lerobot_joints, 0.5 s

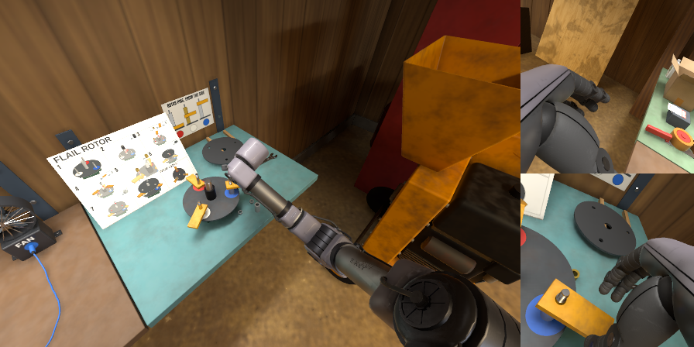R joints 27 31 93 7 -89 40, 564 -520 144, 3 2 -100, 73 -69 0, 47, tips 15 16 124, 23 77 125, 5 78 125, -14 78 122, -35 78 110. L joints 46 6 103 -55 -106 98, 538 459 402, 71 41 -57, 50 -87 0, 96, tips 15 12 123, 26 -105 124, 5 -106 125, -16 -106 122, -40 -102 103. Torso joints 459. Base. Head -58 45. Camera 203 -69 735, 37 -60 -71, -85 -53 0
{"right_j1.pos": 26.5, "right_j2.pos": 30.5, "right_j3.pos": 92.5, "right_j4.pos": 7.2, "right_j5.pos": -89.3, "right_j6.pos": 39.6, "right_grip.pos": 48, "right_thumb_x.pos": 14.8, "right_thumb_y.pos": 16.3, "right_thumb_z.pos": 124.1, "right_index_x.pos": 23.2, "right_index_y.pos": 77.5, "right_index_z.pos": 125.4, "right_middle_x.pos": 5.0, "right_middle_y.pos": 78.2, "right_middle_z.pos": 125.1, "right_ring_x.pos": -13.5, "right_ring_y.pos": 77.7, "right_ring_z.pos": 121.8, "right_little_x.pos": -34.6, "right_little_y.pos": 78.4, "right_little_z.pos": 109.5, "left_j1.pos": 45.7, "left_j2.pos": 6.0, "left_j3.pos": 103.4, "left_j4.pos": -55.3, "left_j5.pos": -105.9, "left_j6.pos": 98.5, "left_grip.pos": 100, "left_thumb_x.pos": 15.0, "left_thumb_y.pos": 12.0, "left_thumb_z.pos": 123.1, "left_index_x.pos": 25.9, "left_index_y.pos": -105.4, "left_index_z.pos": 124.4, "left_middle_x.pos": 5.0, "left_middle_y.pos": -106.2, "left_middle_z.pos": 125.3, "left_ring_x.pos": -16.1, "left_ring_y.pos": -106.4, "left_ring_z.pos": 121.7, "left_little_x.pos": -39.7, "left_little_y.pos": -102.0, "left_little_z.pos": 103.2, "t1.pos": 458.9, "forward.pos": 0.0, "left.pos": 0.0, "turn_left.pos": 0.0, "pan.pos": -58.2, "tilt.pos": 44.9}

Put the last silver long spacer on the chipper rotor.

{"right_j1.pos": 27.1, "right_j2.pos": 30.8, "right_j3.pos": 93.0, "right_j4.pos": 7.6, "right_j5.pos": -90.4, "right_j6.pos": 39.4, "right_grip.pos": 58, "right_thumb_x.pos": 14.8, "right_thumb_y.pos": 9.3, "right_thumb_z.pos": 125.1, "right_index_x.pos": 23.7, "right_index_y.pos": 85.5, "right_index_z.pos": 126.5, "right_middle_x.pos": 5.0, "right_middle_y.pos": 82.7, "right_middle_z.pos": 126.0, "right_ring_x.pos": -13.1, "right_ring_y.pos": 72.1, "right_ring_z.pos": 119.8, "right_little_x.pos": -34.1, "right_little_y.pos": 75.9, "right_little_z.pos": 109.5, "left_j1.pos": 45.7, "left_j2.pos": 6.0, "left_j3.pos": 103.4, "left_j4.pos": -55.3, "left_j5.pos": -105.9, "left_j6.pos": 98.5, "left_grip.pos": 100, "left_thumb_x.pos": 15.0, "left_thumb_y.pos": 11.9, "left_thumb_z.pos": 123.1, "left_index_x.pos": 25.9, "left_index_y.pos": -105.4, "left_index_z.pos": 124.4, "left_middle_x.pos": 5.0, "left_middle_y.pos": -106.2, "left_middle_z.pos": 125.3, "left_ring_x.pos": -16.1, "left_ring_y.pos": -106.3, "left_ring_z.pos": 121.7, "left_little_x.pos": -39.7, "left_little_y.pos": -102.0, "left_little_z.pos": 103.2, "t1.pos": 458.9, "forward.pos": 0.0, "left.pos": 0.1, "turn_left.pos": 0.0, "pan.pos": -58.2, "tilt.pos": 44.9}
